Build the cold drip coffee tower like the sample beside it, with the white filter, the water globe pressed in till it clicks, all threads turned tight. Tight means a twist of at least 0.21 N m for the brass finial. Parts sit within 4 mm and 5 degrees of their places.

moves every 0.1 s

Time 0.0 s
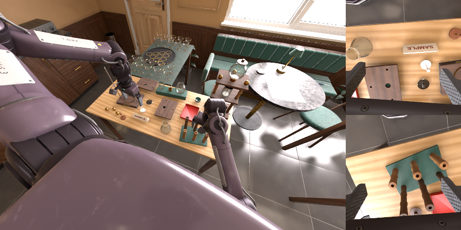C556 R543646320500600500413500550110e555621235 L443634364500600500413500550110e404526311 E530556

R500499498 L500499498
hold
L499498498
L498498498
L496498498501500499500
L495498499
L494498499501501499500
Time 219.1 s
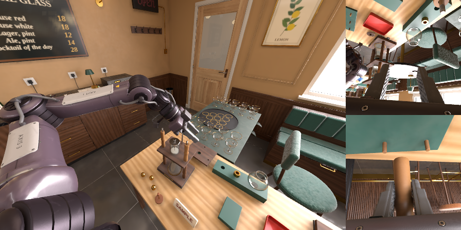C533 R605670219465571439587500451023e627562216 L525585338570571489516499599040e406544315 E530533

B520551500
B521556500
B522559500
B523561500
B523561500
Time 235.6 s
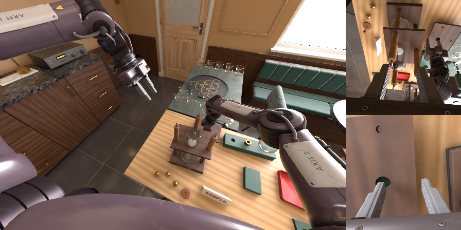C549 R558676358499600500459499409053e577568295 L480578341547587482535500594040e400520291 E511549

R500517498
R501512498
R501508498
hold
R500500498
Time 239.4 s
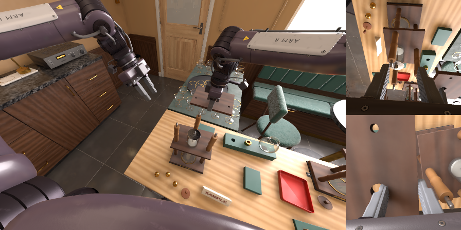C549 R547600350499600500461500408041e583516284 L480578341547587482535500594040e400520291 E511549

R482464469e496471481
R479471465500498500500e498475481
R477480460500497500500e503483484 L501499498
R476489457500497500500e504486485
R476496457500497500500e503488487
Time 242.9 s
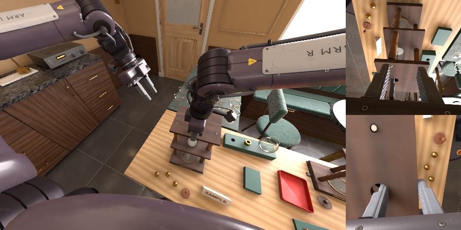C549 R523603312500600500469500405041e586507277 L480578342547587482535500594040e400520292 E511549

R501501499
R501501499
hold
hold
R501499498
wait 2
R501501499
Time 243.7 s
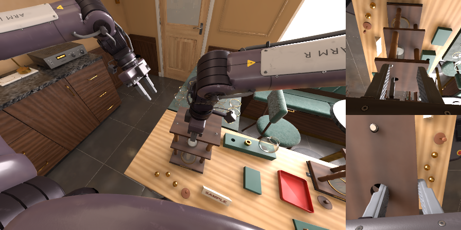C549 R523604312500600500469500405041e586508277 L480578342547587482535500594040e400520292 E511549

R501503499
R501503499
R501503499
hold
hold
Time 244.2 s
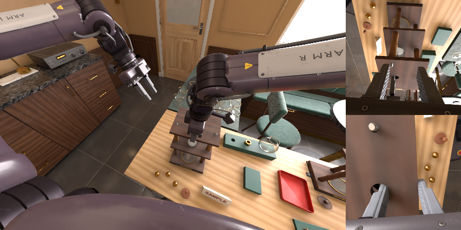C549 R523605312500600500469500405041e586509278 L480578342547587482535500594040e400520292 E511549

hold
R501501498500500500511
hold
hold
hold
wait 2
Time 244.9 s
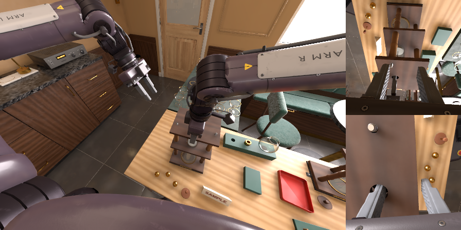C549 R523606312500600500469500405052e586509278 L480578342547587482535500594040e401520292 E511549

R501498499 L501500498
R501493499 L501504495501499500500
R501487499 L502510491501498501500
R503480499501500501500e503491491 L503518485501497503500
R506476499501499502500e508490486 L504526479501496505506
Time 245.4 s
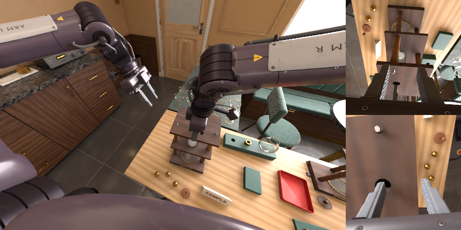C549 R524599312499600501469500405052e587506276 L481585337545588485531500595040e398523291 E511549

R514478501502498506500e522496482 L505533474502495506500
R524482503503496510500 L506539471502494506500
R535487506504495514500 L507542469502494507500
R543491508504494517500 L506543469502493507500
R547495508504492519500 L506542469502493507500e504506507
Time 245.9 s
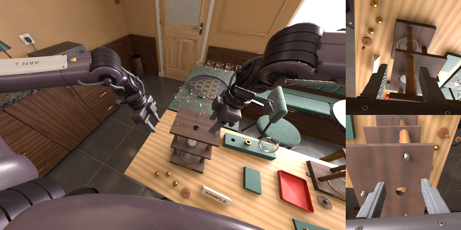C549 R541591316474596505479500402052e609511261 L484608322534594493520500598046e394530291 E511549

R546498508504492519500 L505542469502494507500e510503511
R546500509504492519500 L504543469501494508500e514503517
R545501509503492519500 L504543470501493508500
R542503508502493518500e517528484 L505543471501493508500
R537503507502494516500e511524493 L506544471501493507500
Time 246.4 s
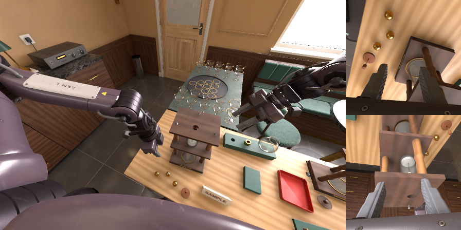C549 R566592322441580504493500400052e627528244 L487632305520598499507500600046e403533302 E511549

R530502505502495513500e505516500 L506544472501494507500
R523501504501496510500e501508505 L505544473500494507500
R515500502500497506500 L506544476500494507500
R509499501500498504500 L507543482500494507500
L508540491500495507500
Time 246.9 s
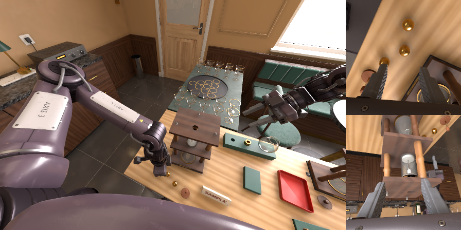C549 R576593324429570501499500400052e628533244 L491657293506600500495500600046e427546316 E511549

L509537499500497506500e538525510
R498499499e499498503 L507532502500498504500e528520505
Re499500503 L504526502500499502500
R498499499 L501518501
L500511501500500500500e500513499
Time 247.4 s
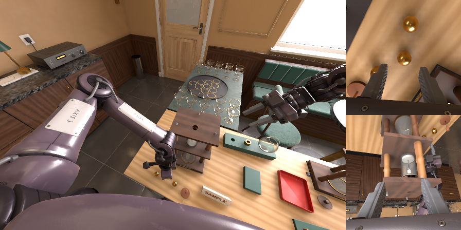C549 R576593324429570501499500400052e628533244 L494671294500600500493500600046e440557319 E511549

L499505500e497509499
hold
hold
hold
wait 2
R497499499 L497500500
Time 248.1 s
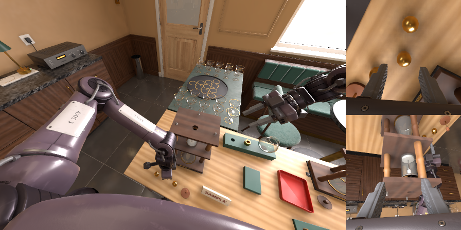C549 R576593324429570501499500400052e628533244 L494673294500600500492500600046e439559319 E511549

R496499499
L498499500
hold
hold
L500505499
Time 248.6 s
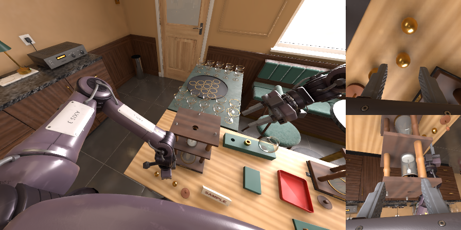C549 R575593324429570501499500400052e628533244 L494673295500600500492500600046e439559319 E511549

L500511499
L500518499e501517498
L500522500e499524496
L500520500e499521496
L499516499
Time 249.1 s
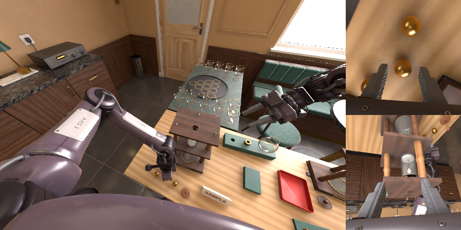C549 R575593324429570501499500400052e628533244 L494683295500600500492500600046e439568318 E511549

L499512499
R499499499 L499509499e498511497
hold
hold
hold
L499500499500500500460
